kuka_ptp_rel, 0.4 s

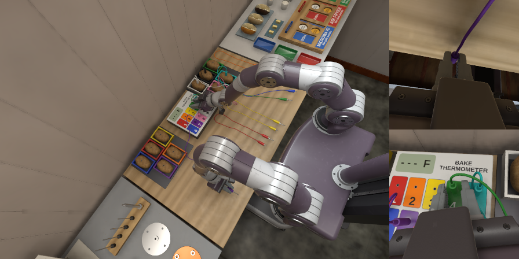R joints -14 45 34 76 0 -26 -2, 642 -49 69, 75 18 -63, 26 -97 3, 25. L joints 8 41 22 109 -6 42 0, 270 233 44, -56 0 -83, 2 -100 -1, 12. Torso joints 768. Base. Camera 247 344 1017, 30 -26 -92, -83 -54 -12

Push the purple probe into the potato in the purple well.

R: PTP_REL {A1 0.55, A2 -7.56, A3 -0.63, A4 5.85, A5 -0.07, A6 6.89, A7 -2.49}
R: GRIP(25.6)
L: PTP_REL {A1 2.84, A2 -12.56, A3 -3.79, A4 3.61, A5 2.70, A6 -2.49, A7 -0.37}
L: GRIP(0.0)
